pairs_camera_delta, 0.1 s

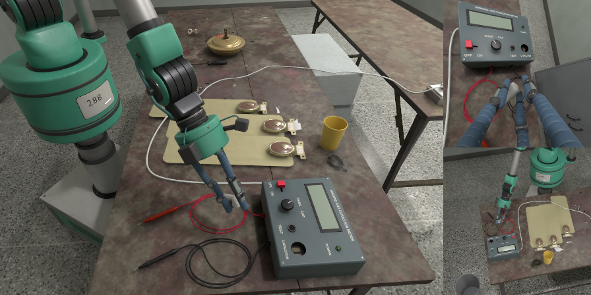R 34 123 615, 45 85 28, 53 0 -85, 32. Camera 663, -3 -73 -69

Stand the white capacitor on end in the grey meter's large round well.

position x=+50 y=-3 z=-21 rotation rx=-6.8 ry=-1.1 rz=-5.8 grip=-14
